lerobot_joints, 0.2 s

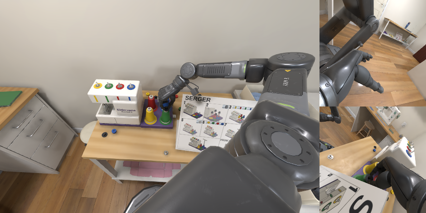R joints 89 80 -108 104 120 -47 -62, 380 -338 908, 1 1 -100, 38 92 1, 7, tips 15 30 124, 16 58 125, 7 45 62, -10 43 56, -22 42 51. L joints -2 17 -27 30 41 -93 -107, -83 335 539, -77 44 -47, 51 86 -3, 96, tips 15 12 123, 21 -106 124, 4 -106 125, -13 -107 122, -28 -104 102. Torso joints 332. Base. Head -37 49. Camera 55 -46 1420, 52 -40 -76, -61 -80 1
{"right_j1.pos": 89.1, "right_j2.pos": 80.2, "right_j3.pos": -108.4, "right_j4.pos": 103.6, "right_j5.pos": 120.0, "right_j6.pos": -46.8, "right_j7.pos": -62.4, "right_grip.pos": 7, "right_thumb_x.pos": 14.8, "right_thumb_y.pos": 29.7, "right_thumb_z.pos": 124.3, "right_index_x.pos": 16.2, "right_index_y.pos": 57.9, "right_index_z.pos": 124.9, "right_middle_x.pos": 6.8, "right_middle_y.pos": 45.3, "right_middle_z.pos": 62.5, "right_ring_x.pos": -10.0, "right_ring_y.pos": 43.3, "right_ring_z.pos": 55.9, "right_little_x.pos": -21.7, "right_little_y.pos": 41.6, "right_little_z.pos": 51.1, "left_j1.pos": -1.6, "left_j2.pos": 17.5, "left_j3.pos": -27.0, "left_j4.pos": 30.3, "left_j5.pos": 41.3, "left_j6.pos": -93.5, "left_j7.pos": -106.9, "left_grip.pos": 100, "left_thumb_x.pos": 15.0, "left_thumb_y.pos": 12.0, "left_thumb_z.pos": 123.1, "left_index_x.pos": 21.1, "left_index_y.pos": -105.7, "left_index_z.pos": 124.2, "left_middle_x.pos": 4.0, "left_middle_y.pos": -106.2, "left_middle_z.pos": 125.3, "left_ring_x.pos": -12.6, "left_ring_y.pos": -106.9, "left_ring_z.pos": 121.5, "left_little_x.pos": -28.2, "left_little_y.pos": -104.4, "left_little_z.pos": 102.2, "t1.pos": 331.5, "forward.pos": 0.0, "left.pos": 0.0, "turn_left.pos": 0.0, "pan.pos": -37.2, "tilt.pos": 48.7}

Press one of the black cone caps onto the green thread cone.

{"right_j1.pos": 87.7, "right_j2.pos": 79.4, "right_j3.pos": -109.2, "right_j4.pos": 102.5, "right_j5.pos": 120.6, "right_j6.pos": -45.6, "right_j7.pos": -63.8, "right_grip.pos": 0, "right_thumb_x.pos": 16.6, "right_thumb_y.pos": 49.1, "right_thumb_z.pos": 118.4, "right_index_x.pos": 18.9, "right_index_y.pos": 41.1, "right_index_z.pos": 119.0, "right_middle_x.pos": 6.7, "right_middle_y.pos": 44.8, "right_middle_z.pos": 62.9, "right_ring_x.pos": -10.3, "right_ring_y.pos": 42.8, "right_ring_z.pos": 56.1, "right_little_x.pos": -21.3, "right_little_y.pos": 41.3, "right_little_z.pos": 51.5, "left_j1.pos": -1.8, "left_j2.pos": 17.6, "left_j3.pos": -26.9, "left_j4.pos": 31.0, "left_j5.pos": 41.3, "left_j6.pos": -93.9, "left_j7.pos": -106.6, "left_grip.pos": 100, "left_thumb_x.pos": 15.0, "left_thumb_y.pos": 12.0, "left_thumb_z.pos": 123.1, "left_index_x.pos": 21.1, "left_index_y.pos": -105.7, "left_index_z.pos": 124.2, "left_middle_x.pos": 4.0, "left_middle_y.pos": -106.2, "left_middle_z.pos": 125.3, "left_ring_x.pos": -12.6, "left_ring_y.pos": -106.9, "left_ring_z.pos": 121.5, "left_little_x.pos": -28.2, "left_little_y.pos": -104.4, "left_little_z.pos": 102.2, "t1.pos": 330.7, "forward.pos": 0.3, "left.pos": 0.0, "turn_left.pos": 0.0, "pan.pos": -37.3, "tilt.pos": 48.7}
